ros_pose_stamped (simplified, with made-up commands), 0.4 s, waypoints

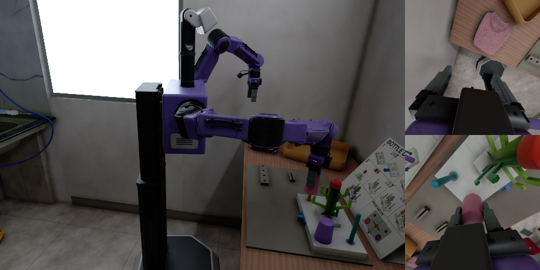R 544 -255 121, 0 0 -100, -66 -75 0, 47. L 428 402 292, 0 0 -100, 0 -100 0, 94. Base. Camera 71 -1102 639, 4 93 -37, 100 -3 3
right_pose: {position: {x: 0.5442, y: -0.2546, z: 0.1205}, orientation: {x: 0.936, y: -0.352, z: -0.002, w: 0.000}}
right_gripper: {position: 0.0469}
left_pose: {position: {x: 0.4277, y: 0.4022, z: 0.2916}, orientation: {x: 1.000, y: 0.000, z: 0.000, w: 0.000}}
left_gripper: {position: 0.0940}
base: {forward: 0.0000, left: 0.0000, turn_left: 0.000}

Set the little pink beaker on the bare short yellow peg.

right_pose: {position: {x: 0.5443, y: -0.2547, z: 0.0793}, orientation: {x: 0.939, y: -0.344, z: -0.001, w: -0.002}}
right_gripper: {position: 0.0420}
left_pose: {position: {x: 0.4277, y: 0.4022, z: 0.2915}, orientation: {x: 1.000, y: 0.000, z: 0.000, w: 0.000}}
